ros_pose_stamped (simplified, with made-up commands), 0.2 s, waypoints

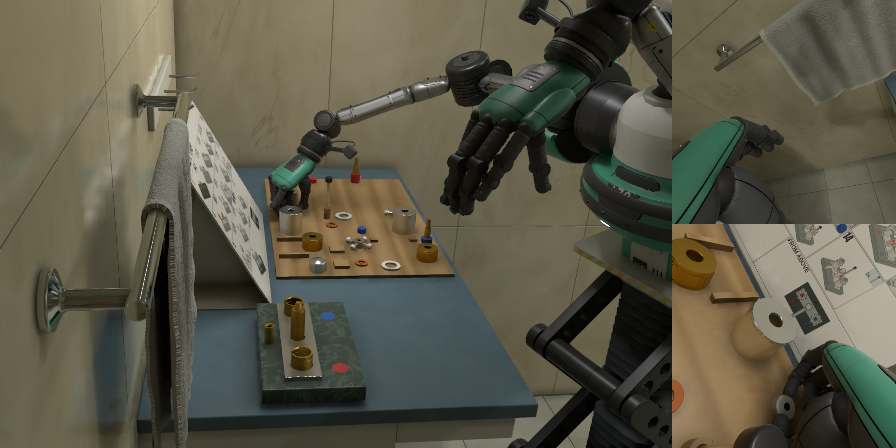R 411 -656 9, 1 -7 -100, 97 25 -1, 9, tips 18 29 106, 18 63 108, 6 43 69, -10 40 61, -21 40 55. L 560 206 402, 0 0 -100, -100 0 0, 96, tips 15 12 123, 21 -106 124, 4 -106 125, -13 -107 122, -28 -104 102. Base. Camera 1053 780 669, -43 -81 -39, -89 45 5
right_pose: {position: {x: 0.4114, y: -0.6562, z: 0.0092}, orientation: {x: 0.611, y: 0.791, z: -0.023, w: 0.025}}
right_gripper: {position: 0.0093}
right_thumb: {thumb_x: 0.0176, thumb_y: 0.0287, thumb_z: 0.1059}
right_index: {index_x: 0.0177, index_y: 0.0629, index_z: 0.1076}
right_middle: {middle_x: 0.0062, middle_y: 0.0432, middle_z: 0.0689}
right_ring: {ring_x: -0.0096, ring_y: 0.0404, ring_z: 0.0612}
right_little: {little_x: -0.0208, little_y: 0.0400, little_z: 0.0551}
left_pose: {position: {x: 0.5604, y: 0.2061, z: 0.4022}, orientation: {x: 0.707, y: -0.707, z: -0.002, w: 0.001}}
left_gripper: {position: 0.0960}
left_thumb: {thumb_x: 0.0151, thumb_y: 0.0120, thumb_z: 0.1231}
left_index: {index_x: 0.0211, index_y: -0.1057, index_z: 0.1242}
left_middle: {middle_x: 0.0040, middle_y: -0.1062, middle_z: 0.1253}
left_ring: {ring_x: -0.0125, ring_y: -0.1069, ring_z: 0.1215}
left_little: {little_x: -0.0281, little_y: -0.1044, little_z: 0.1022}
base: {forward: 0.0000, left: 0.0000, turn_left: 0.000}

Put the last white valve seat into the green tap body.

right_pose: {position: {x: 0.4116, y: -0.6562, z: 0.0091}, orientation: {x: 0.611, y: 0.791, z: -0.023, w: 0.025}}
right_gripper: {position: 0.0000}
right_thumb: {thumb_x: 0.0176, thumb_y: 0.0328, thumb_z: 0.1050}
right_index: {index_x: 0.0189, index_y: 0.0559, index_z: 0.1057}
right_middle: {middle_x: 0.0062, middle_y: 0.0432, middle_z: 0.0659}
right_ring: {ring_x: -0.0096, ring_y: 0.0404, ring_z: 0.0591}
right_little: {little_x: -0.0207, little_y: 0.0400, little_z: 0.0536}
left_pose: {position: {x: 0.5604, y: 0.2060, z: 0.4022}, orientation: {x: 0.707, y: -0.707, z: -0.002, w: 0.001}}
base: {forward: 0.0000, left: -0.0001, turn_left: 0.000}
